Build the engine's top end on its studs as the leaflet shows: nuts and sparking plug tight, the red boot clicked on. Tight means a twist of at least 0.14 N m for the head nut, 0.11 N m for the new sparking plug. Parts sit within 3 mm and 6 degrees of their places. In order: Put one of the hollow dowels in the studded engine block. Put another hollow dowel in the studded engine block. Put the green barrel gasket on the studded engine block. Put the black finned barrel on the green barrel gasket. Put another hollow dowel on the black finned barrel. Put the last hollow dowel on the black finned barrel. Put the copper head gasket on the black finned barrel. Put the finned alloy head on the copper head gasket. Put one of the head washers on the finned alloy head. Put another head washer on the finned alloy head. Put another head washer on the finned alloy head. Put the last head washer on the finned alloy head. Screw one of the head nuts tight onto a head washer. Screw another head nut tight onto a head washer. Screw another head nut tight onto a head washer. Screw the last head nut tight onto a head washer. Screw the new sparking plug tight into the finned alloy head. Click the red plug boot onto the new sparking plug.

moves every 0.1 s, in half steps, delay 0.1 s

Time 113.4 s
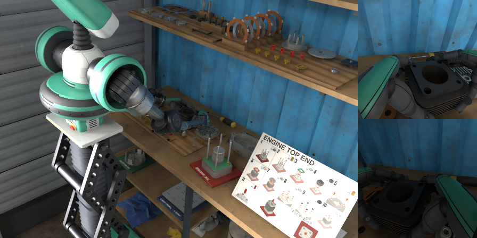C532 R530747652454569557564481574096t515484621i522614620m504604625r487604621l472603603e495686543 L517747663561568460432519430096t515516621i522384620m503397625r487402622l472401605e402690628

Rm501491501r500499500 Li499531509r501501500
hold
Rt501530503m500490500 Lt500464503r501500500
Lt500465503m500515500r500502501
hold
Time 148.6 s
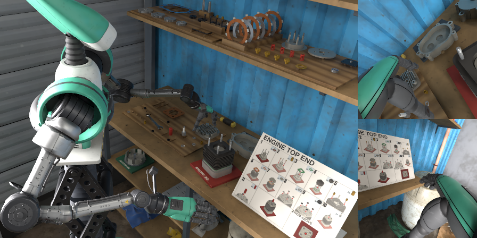C532 R524720456547581536588460474096t515479618i521615619m504616620r488616616l472611597e402681413 L539720592501600500416501446096t515513623i524398626m506393625r490460566l479461560e439688610

L501448504t500489501i500508499m500512500
L500428506t500487500m500512500
L499404508t500489500i500507499m500512500
L499390511t500489500i500511500m500512500
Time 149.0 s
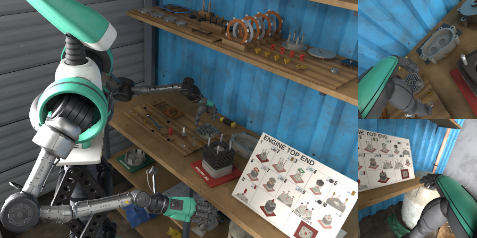C532 R524720456547581536588460474096t515479618i521615619m504616620r488616616l472611597e402681413 L539708593501600500416501446074t515498624i523408625m506408625r490460566l479461560e443685612

L500394513t500487500i500513500m500512500
L499412514t500489500i500512500m500512500
L499452517t500490500i500512500m500512500
L500494521t500491500i500511500m500511500
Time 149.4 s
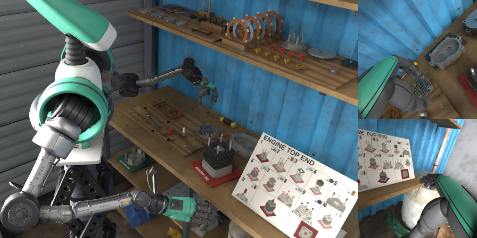C532 R524720456547581536588460474096t515479618i521615619m504616620r488616616l472611597e402681413 L539688596501600501416501446045t515484625i523424625m506424625r490460566l479461560e449680614

L499546524t500491500i500505500m500505500
L498584528t500497500i500503500m500503500e458516512
L496608529i501500500e451518510
L496616529t500496499i500504499m500503499r500499499l500500499
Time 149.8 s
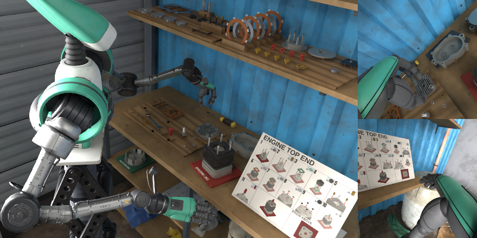C532 R524720456547581536588460474096t515479618i521615619m504616620r488616616l472611597e402681413 L539697600500600500416501446029t515475625i523432625m506432625r490460566l479461560e444682615

L498618528t500498500i500501500m500501500r500499500l500500499
L498618528500500500500t500496500i500501500m500502500
L496616527t500500501i500499500m500499500l500500501
L496610527t500501500m500499500
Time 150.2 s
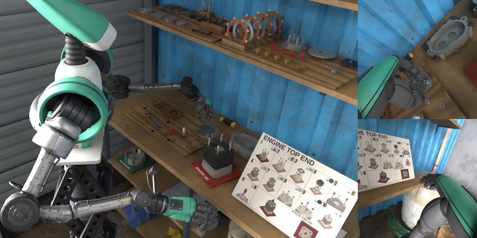C532 R524720456547581536588460474096t515479618i521615619m504616620r488616616l472611597e402681413 L538721606500600500416500446025t515473624i524433625m506434625r490459566l478461559e435686615

L497592521t500501500i500499500
L499572514
L500548506l501500500
L500528503500502500500
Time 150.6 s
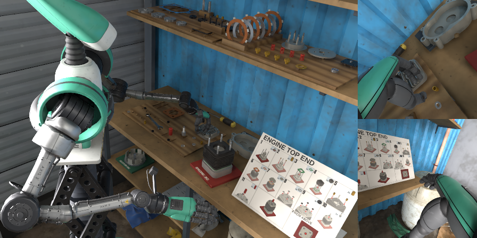C532 R524720456547581536588460474096t515479618i521615619m504616620r488616616l472611597e402681413 L538741611500600500416500446026t515474625i524433625m506433625r490459566l478461560e432689612

hold
L500502500
L500500500
hold
hold
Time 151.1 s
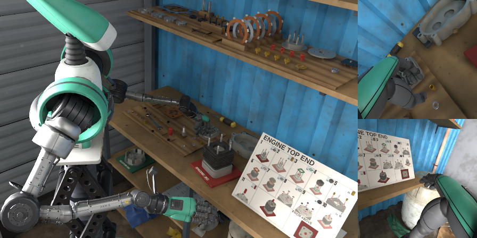C532 R524720456547581536588460474096t515479618i521615619m504616620r488616616l472611597e402681413 L538745611500600500416500446026t515474625i524433625m506433625r490459566l479461560e432690612

L502506496
L505514493
L507524489
L508530488
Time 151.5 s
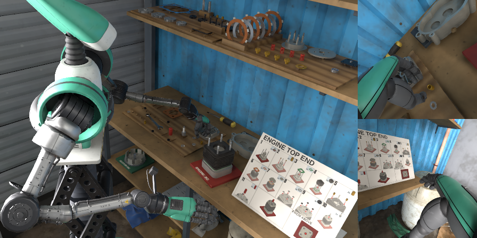C532 R524720456547581536588460474096t515479618i521615619m504616620r488616616l472611597e402681413 L538747610500600500416500446026t515474625i524433625m506433625r490459566l479461560e433690611

L505534490
L502532493
L500524497
L500516500
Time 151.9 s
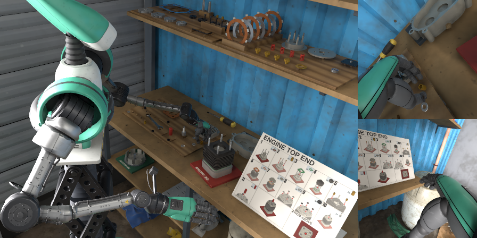C532 R524720456547581536588460474096t515479618i521615619m504616620r488616616l472611597e402681413 L539754609499600500416499446026t515474625i524433625m506433625r490459566l479461560e435692608

hold
L500502500
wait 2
Lt500494500i500504500m500505500
hold
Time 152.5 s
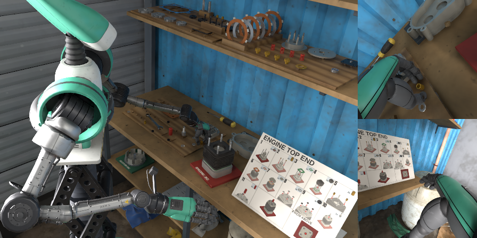C532 R524720456547581536588460474096t515479618i521615619m504616620r488616616l472611597e402681413 L539755609500600500416500446026t515473625i524433625m506433625r490459566l479461560e435692607

Lt500494500i500504500m500505500
Lt500495500i500504500m500505500
Lt500495500i500504500m500505500
Lt500495500i500504500m500505500
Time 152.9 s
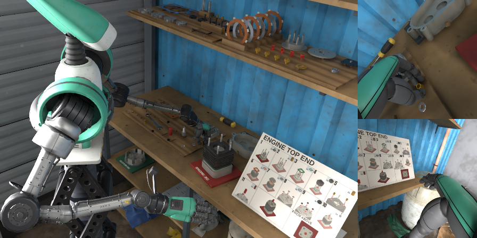C532 R524720456547581536588460474096t515479618i521615619m504616620r488616616l472611597e402681413 L539755609500600500416500446012t515466625i524438625m506440625r490459566l479461560e435692607

Lt500495500i500504500m500505500
Lt500495500i500504500m500505500
Lt500500499i500505500m500500499
Li500503500m500499499
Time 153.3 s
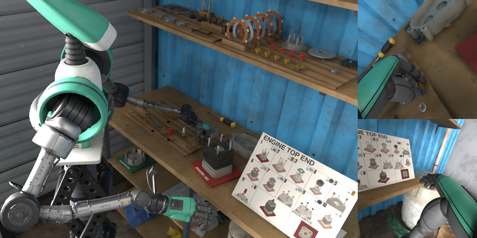C532 R524720456547581536588460474096t515479618i521615619m504616620r488616616l472611597e402681413 L539755609500600500416500446005t515463625i524443626m506444626r490459566l479461560e435692607

Lt500491497i499501499m500504498r500500499l500500499
Lt500489498r500500497l500500497
hold
Lt500492498i499503499r500500497l500500497
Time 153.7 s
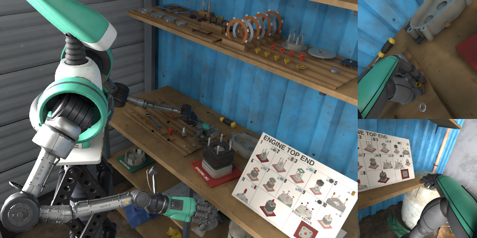C532 R524720456547581536588460474096t515479618i521615619m504616620r488616616l472611597e402681413 L539755609500600500416500446003t515461625i524442625m507444626r490459564l479461558e435692607

Lt500493498m499505498r500500497
Ll500499498
hold
L500494500r500499499l500499499
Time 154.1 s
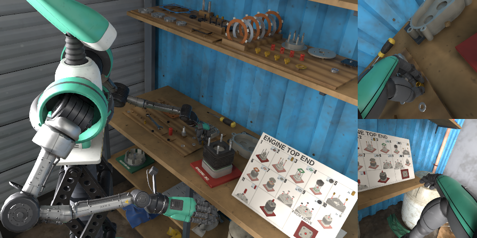C532 R524720456547581536588460474096t515479618i521615619m504616620r488616616l472611597e402681413 L539755609500600500416500446003t515461625i523442625m506444626r490459561l478460555e435692607

L500482500
L499474498e498494513
L500474494e499494511
L501466483e500496506
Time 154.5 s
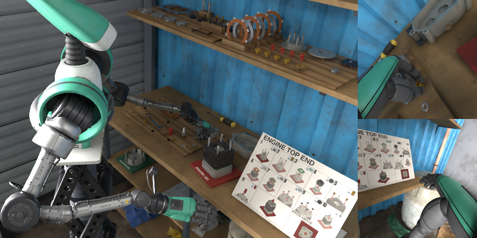C532 R524720456547581536588460474096t515479618i521615619m504616620r488616616l472611597e402681413 L539751608500600500416500446003t515461625i523442625m506444626r490459560l478460555e434691609

L501450465e503498500
L503432445
L506418424500502500500
L506408411i500504498r500500499l501500499
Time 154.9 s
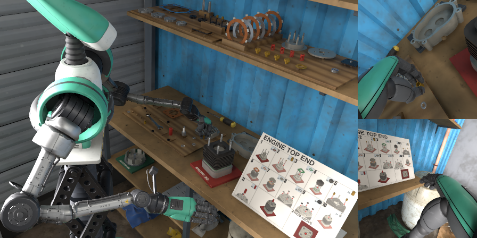C532 R524720456547581536588460474096t515479618i521615619m504616620r488616616l472611597e402681413 L540740600500600500416500446003t515461625i523442625m506444626r490459560l478460555e435691608

L505406404t500491497m500505498r500499498
L505408404500502500500i499504499l500499498
L505408404
L506416411500502503500r499500499e554490465
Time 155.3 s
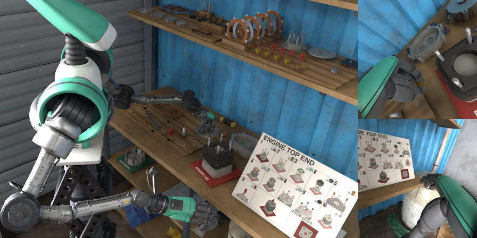C532 R524720456547581536588460474096t515479618i521615619m504616620r488616616l472611597e402681413 L541721580501600500415501448003t515461625i524442625m506444626r490458559l479459553e441692603

L506428424500502503500i499505498
L505448444
L502470462t499493498
L500486482t499494498i500503499
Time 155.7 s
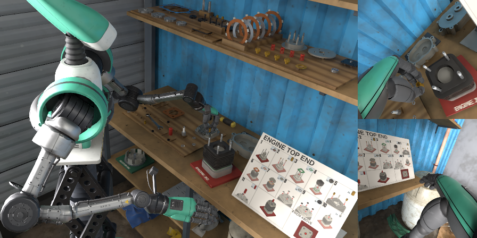C532 R525720456547581536588460474096t515479618i521615619m504616620r488616616l472611597e402681413 L541707566500600500414500449003t515461625i524443625m506444626r489458558l478459552e451690596

L500494494m500504498r500500501l501501501
Lt500493498m500504499
hold
hold
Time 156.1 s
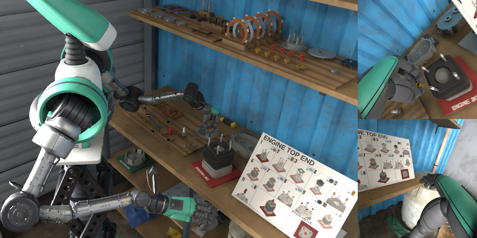C532 R524720456547581536588460474096t515479618i521615619m504616620r488616616l472611597e402681413 L541706564499600500414500449003t515462625i524443625m506445626r490458559l479460553e453690594

L500512494500502497500
L500524487500502494500
L500530487500500494500
L499528490500500494500
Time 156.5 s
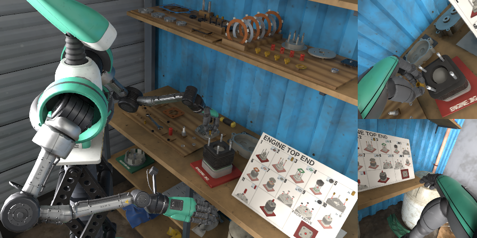C532 R524720456547581536588460474096t515479618i521615619m504616620r488616616l472611597e402681413 L542709563502600500414502449003t515462625i524443625m506445626r490458559l479460553e452690594

L500518494
hold
hold
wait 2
L500498503
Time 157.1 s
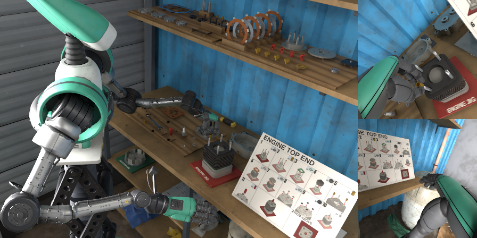C532 R524720456547581536588460474096t515479618i521615619m504616620r488616616l472611597e402681413 L542712562504600501414503449003t515462625i524443625m506445626r490458559l479460553e450692593

L500502503
L500506503
L500510503
L501510502
